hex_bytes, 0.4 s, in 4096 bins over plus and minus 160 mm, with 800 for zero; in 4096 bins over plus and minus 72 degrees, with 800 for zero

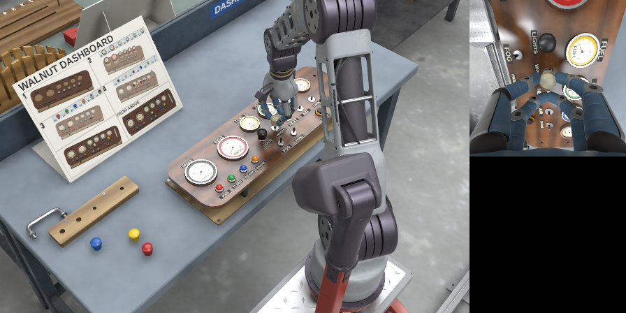R 120 1075 1122, 2 100 1, -72 1 69, 19, tips 18 -17 146, 18 18 146, -18 5 145, -18 -5 146. Base. Camera 1184, 0 74 67, 100 0 0

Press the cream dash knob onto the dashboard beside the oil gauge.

803800875800800800F74800800800800800800800800800800800800800800800
